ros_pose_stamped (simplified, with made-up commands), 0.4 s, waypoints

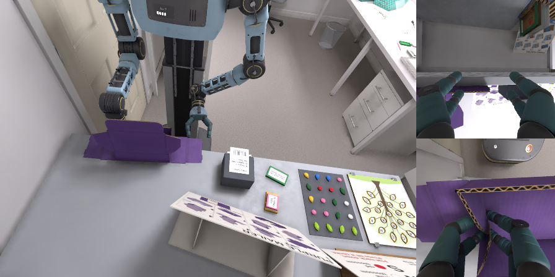R 379 -184 800, 14 1 -99, -5 100 0, 0, tips 18 -6 129, 19 7 130, -19 8 128, -19 -5 129. L 245 121 762, 92 14 -35, -15 99 0, 79, tips 19 48 131, 19 -48 131, -19 -48 131, -19 48 131. Base. Camera 860 129 1582, -59 4 -81, -8 99 10
right_pose: {position: {x: 0.3787, y: -0.1838, z: 0.7995}, orientation: {x: -0.025, y: 0.997, z: 0.003, w: 0.069}}
right_gripper: {position: 0.0000}
right_thumb: {thumb_x: 0.0179, thumb_y: -0.0057, thumb_z: 0.1295}
right_index: {index_x: 0.0186, index_y: 0.0070, index_z: 0.1298}
right_middle: {middle_x: -0.0186, middle_y: 0.0079, middle_z: 0.1285}
right_ring: {ring_x: -0.0186, ring_y: -0.0055, ring_z: 0.1294}
left_pose: {position: {x: 0.2445, y: 0.1209, z: 0.7619}, orientation: {x: -0.063, y: 0.821, z: 0.044, w: 0.566}}
left_gripper: {position: 0.0792}
left_thumb: {thumb_x: 0.0190, thumb_y: 0.0478, thumb_z: 0.1311}
left_index: {index_x: 0.0186, index_y: -0.0476, index_z: 0.1310}
left_middle: {middle_x: -0.0186, middle_y: -0.0480, middle_z: 0.1313}
left_ring: {ring_x: -0.0186, ring_y: 0.0476, ring_z: 0.1309}
base: {forward: 0.0000, left: 0.0000, turn_left: 0.000}

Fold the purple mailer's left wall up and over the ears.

right_pose: {position: {x: 0.3760, y: -0.1839, z: 0.7921}, orientation: {x: -0.026, y: 0.997, z: 0.003, w: 0.073}}
right_thumb: {thumb_x: 0.0191, thumb_y: 0.0139, thumb_z: 0.1180}
right_index: {index_x: 0.0186, index_y: -0.0238, index_z: 0.1086}
right_middle: {middle_x: -0.0186, middle_y: -0.0187, middle_z: 0.1115}
right_ring: {ring_x: -0.0186, ring_y: 0.0238, ring_z: 0.1099}
left_pose: {position: {x: 0.2566, y: 0.1281, z: 0.7348}, orientation: {x: -0.057, y: 0.772, z: 0.046, w: 0.631}}
left_gripper: {position: 0.0797}
left_thumb: {thumb_x: 0.0191, thumb_y: 0.0479, thumb_z: 0.1310}
left_index: {index_x: 0.0186, index_y: -0.0480, index_z: 0.1310}
left_middle: {middle_x: -0.0186, middle_y: -0.0484, middle_z: 0.1312}
left_ring: {ring_x: -0.0186, ring_y: 0.0485, ring_z: 0.1309}
